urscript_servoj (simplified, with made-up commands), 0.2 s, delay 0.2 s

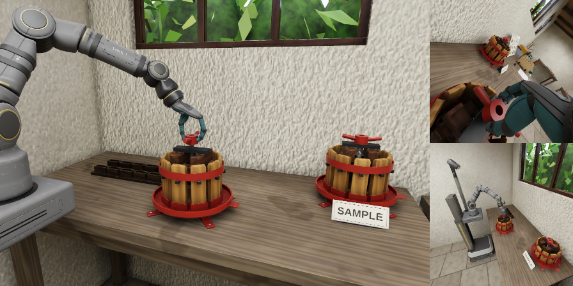R joints -16 34 -57 99 0 36 54, 450 -300 233, 1 1 -100, 12 -99 -1, 34, tips 11 12 104, 20 59 106, 6 58 106. Torso joints 582. Base. Camera -335 -664 444, 91 34 -26, 35 -94 0
servoj([-0.2737, 0.5939, -0.9887, 1.7271, -0.0046, 0.6331, 0.9373])
rq_move(148)
set_thumb([0.011, 0.012, 0.104])
set_index([0.020, 0.059, 0.106])
set_middle([0.006, 0.058, 0.106])
set_torso([0.582])
set_base([0.000, 0.000, 0.0000])

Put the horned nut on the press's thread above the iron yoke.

servoj([-0.2776, 0.5864, -0.9932, 1.7177, -0.0097, 0.6513, 0.9312])
rq_move(100)
set_thumb([0.013, 0.004, 0.104])
set_index([0.020, 0.071, 0.106])
set_middle([0.006, 0.072, 0.105])
set_base([0.000, 0.000, -0.0001])
